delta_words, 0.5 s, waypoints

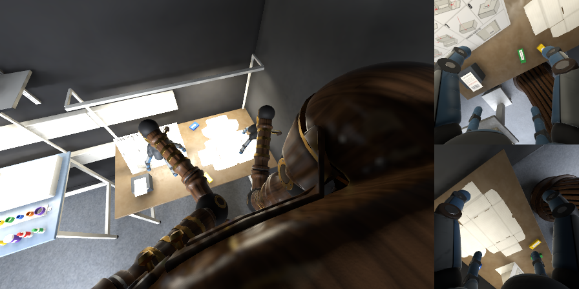R 242 864 538, 0 100 0, -83 0 -55, 195, tips 0 -110 179, 109 0 179, 0 109 179, -109 0 179. L -286 811 403, 0 100 0, 83 0 55, 195, tips 0 108 179, 108 0 179, 0 -108 179, -108 0 179. Base. Head -34 58. Camera 1121, 0 85 53, 100 0 0

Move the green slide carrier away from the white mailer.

R right 0 tipaway 0 L right 2 down 3 tipaway 0 close 37t500484500i477500500m500523500r523500500
